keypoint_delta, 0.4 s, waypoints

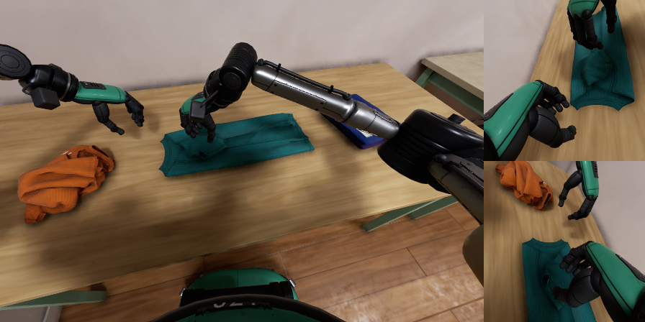R -103 345 334, 0 100 0, -89 1 45, 34, tips 15 22 125, 21 72 126, 4 71 125, -13 72 122, -28 74 109. L -304 343 366, 1 100 0, -72 0 -70, 35, tips 15 -22 124, 21 -71 125, 4 -72 125, -12 -72 122, -27 -74 109. Base. Camera 461, 1 81 59, 100 -1 0

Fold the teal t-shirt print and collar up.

R424533474508501524487500473t500500500i501499500m500499500r500500500l501499500 L536536549484499516516499483t500500500i500500500m499500500r500500500l500500500 B500500500
